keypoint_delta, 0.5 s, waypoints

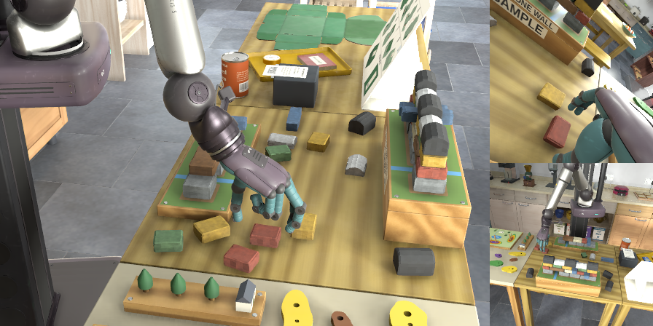R 33 581 841, 0 100 0, 97 0 -25, 72, tips 15 3 125, 23 90 125, 7 90 125, -10 40 66, -22 39 59. Base. Camera 627, 0 49 87, 100 0 0

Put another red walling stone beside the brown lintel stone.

R502525500513500496487500503t500507500i500491500m500491500r500500500l500500500 B501501500
